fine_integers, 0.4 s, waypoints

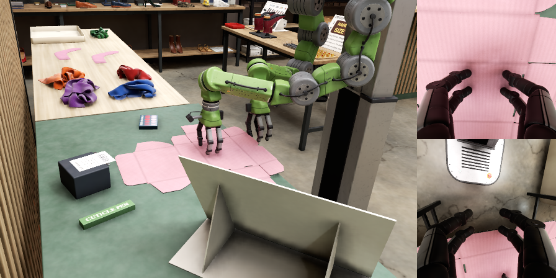R 301 1 21, -4 20 -98, -14 97 20, 47, tips 18 -31 146, 18 31 146, -18 30 147, -18 -31 146. L 515 48 18, 0 0 -100, 16 -99 0, 54, tips 18 35 146, 18 -35 147, -18 -35 147, -18 35 147. Base. Camera 828 1232 637, -23 -87 -43, -97 24 4
30096,97,2117,2228,-30910,-3111,4652,1842,-3145,14649,1842,3107,14634,-1842,3016,14677,-1842,-3147,14642,51510,4795,1783,31300,2473,46,5441,1841,3548,14640,1842,-3493,14674,-1842,-3540,14665,-1842,3511,14674,0,0,0

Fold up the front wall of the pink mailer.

30795,-46,2636,4864,-32223,-2243,4676,1842,-3164,14653,1842,3086,14641,-1842,3156,14674,-1842,-3153,14641,50790,4860,-236,31116,2440,-230,5541,1842,3491,14653,1842,-3507,14780,-1842,-3455,14769,-1842,3510,14770,-5,10,0
